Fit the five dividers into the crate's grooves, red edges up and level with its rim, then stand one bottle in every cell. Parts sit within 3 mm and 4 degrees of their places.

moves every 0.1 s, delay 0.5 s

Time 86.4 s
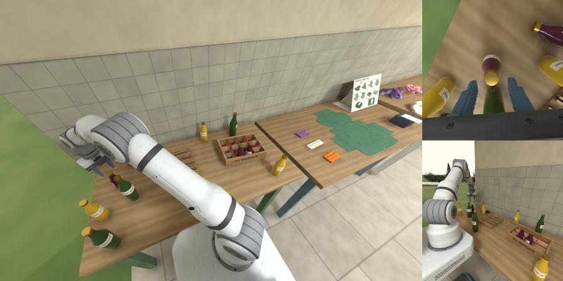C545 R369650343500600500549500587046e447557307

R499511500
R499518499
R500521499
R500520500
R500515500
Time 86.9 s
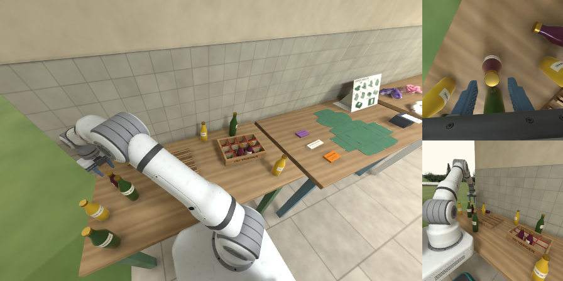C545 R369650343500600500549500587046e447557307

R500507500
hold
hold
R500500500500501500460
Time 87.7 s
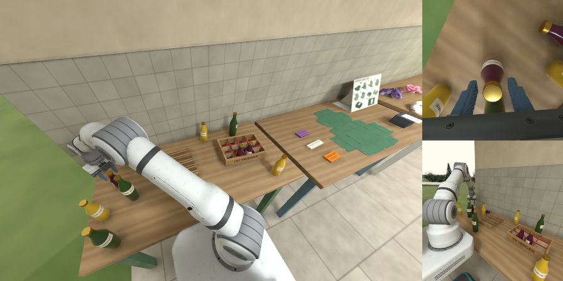C545 R369661343500600500549500587046e445562308

hold
hold
hold
R502493500
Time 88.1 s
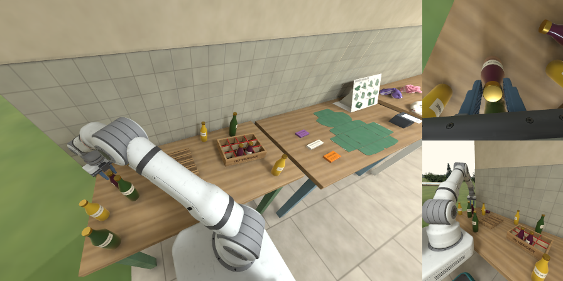C545 R369661343500600500549500587027e445562308

R506486501
R518481505
R532480509
R545482512
R551484514
R554486514
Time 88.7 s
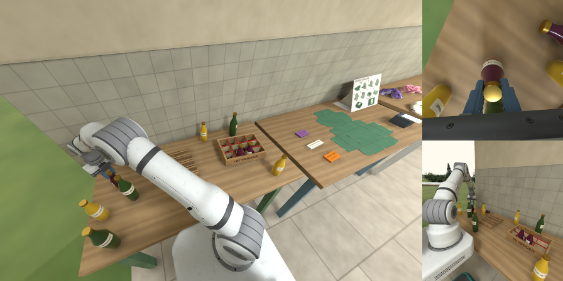C545 R369661343500600500550500587024e445561308

R555487515
R555488515
R555489515
R555489515
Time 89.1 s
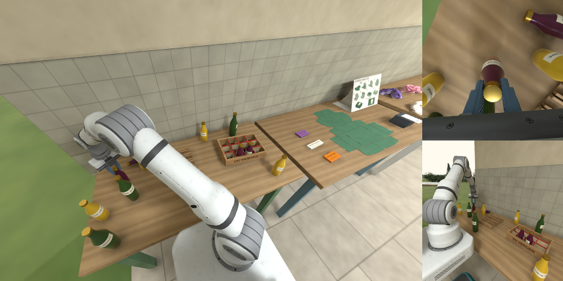C545 R381653346499600500550500587024e453551308

R555490515
R555490515
R555490515
R555489515
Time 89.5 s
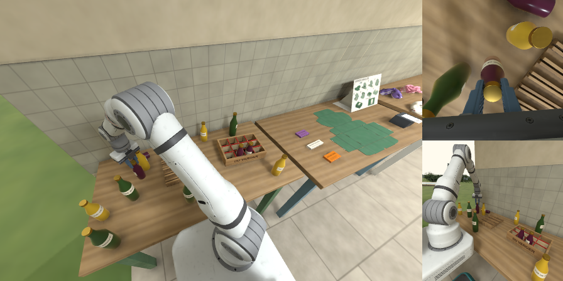C545 R403649353499600500550500587024e467539309

R555490515
R555491515
R555492515
R555493515
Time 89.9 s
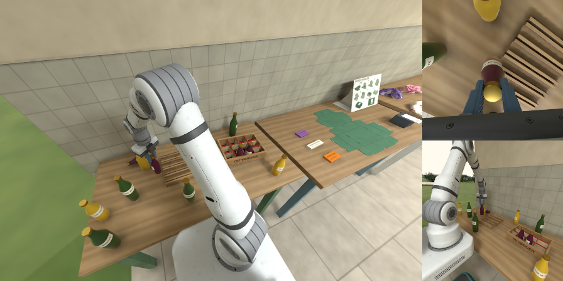C545 R423645358499600500550500587024e481531309

R555494515
R555496515
R556497516
R556497516
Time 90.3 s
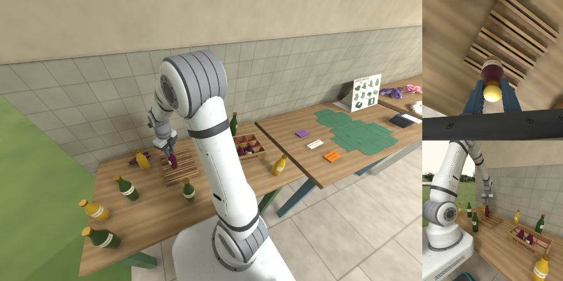C545 R449641366499600500550500587024e494525308

R555498516
R555499515
R556499516
R556499516
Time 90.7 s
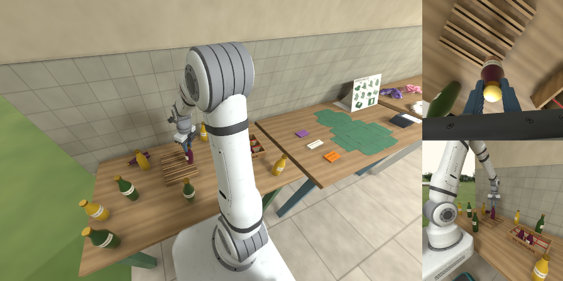C545 R472639372499600500550500587024e504522307

R555500516
R554501516
R551502515
R540503512
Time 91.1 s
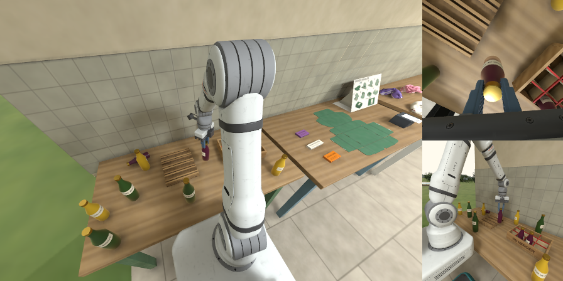C545 R495639378499600500550500587024e513522308

R527504508
R513503504
hold
hold
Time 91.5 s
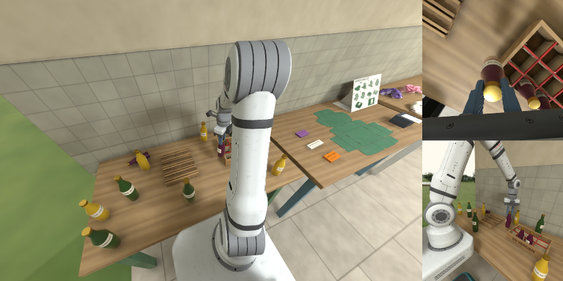C545 R518639384499600500550500587024e521523312

hold
R500499501
R500500500
R500505500
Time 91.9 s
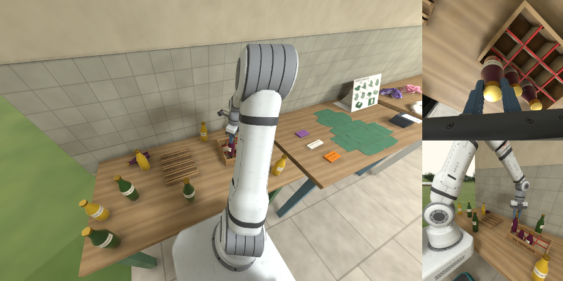C545 R530641388500600500550500587024e525524315

R500510500
R500515500
R500518500
R500523499
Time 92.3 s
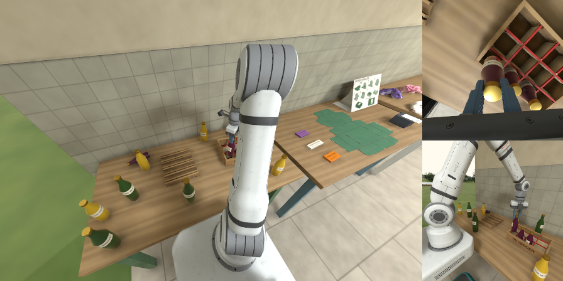C545 R530641388500600501550500587024e525524316

R500527499
R500526499
R500522500
R500513500
